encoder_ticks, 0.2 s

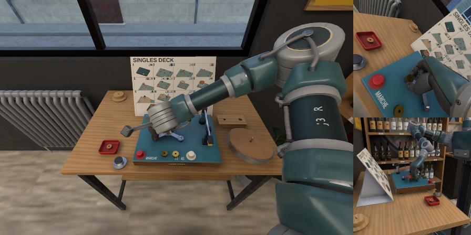R joints 113 33 -124 123 -127 59 -85, 493 -28 883, 0 -1 -100, 99 17 0, 11, tips 15 29 124, 15 66 126, 7 44 73, -10 40 66, -21 39 59. Torso joints 621. Base. Camera 132 -24 1344, 68 -18 -71, -26 -97 0
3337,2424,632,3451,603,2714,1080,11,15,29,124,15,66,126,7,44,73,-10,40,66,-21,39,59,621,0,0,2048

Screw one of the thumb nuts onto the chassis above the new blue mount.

3337,2423,633,3451,604,2716,1083,0,16,37,122,17,56,123,7,44,70,-10,40,63,-21,39,56,621,0,0,2048
